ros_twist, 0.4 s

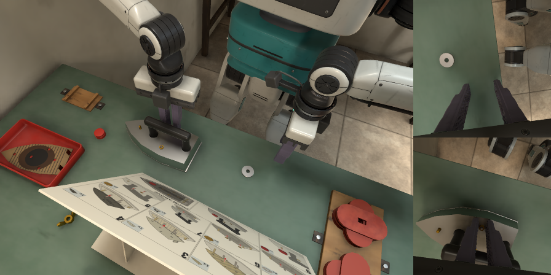R 402 -122 52, 4 1 -100, -25 97 0, 15. L 310 148 54, 0 0 -100, -99 -13 0, 46. Base. Camera 666 118 580, -46 -24 -86, -52 85 4

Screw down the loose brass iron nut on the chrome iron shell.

right_twist: {linear: {x: 0.000, y: -0.004, z: 0.002}, angular: {x: 0.01, y: 0.00, z: 0.60}}
right_gripper: {position: 0.000}
left_twist: {linear: {x: 0.000, y: 0.000, z: 0.000}, angular: {x: 0.00, y: 0.00, z: 0.00}}
left_gripper: {position: 0.046}
cmd_vel: {linear: {x: 0.000, y: 0.000}, angular: {z: 0.000}}
